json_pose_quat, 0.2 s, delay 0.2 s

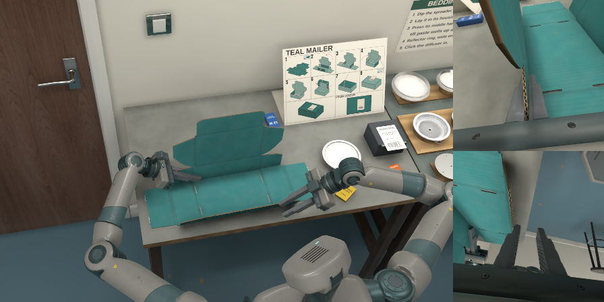R 478 -83 90, 6 71 -70, -100 1 -8, 30. L 707 168 21, 1 -85 -52, -100 -1 0, 3. Base. Camera -414 402 1623, 60 -18 -78, -23 -97 5
{"right": {"position": [0.478, -0.083, 0.090], "rotation": [0.301, -0.661, 0.642, 0.245], "gripper": 0.030}, "left": {"position": [0.707, 0.168, 0.021], "rotation": [0.346, 0.620, -0.613, 0.347], "gripper": 0.003}, "base": [0.000, 0.000, 0.000]}

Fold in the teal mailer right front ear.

{"right": {"position": [0.509, -0.132, 0.029], "rotation": [0.287, -0.659, 0.646, 0.256], "gripper": 0.036}, "left": {"rotation": [0.344, 0.618, -0.615, 0.347], "gripper": 0.000}}
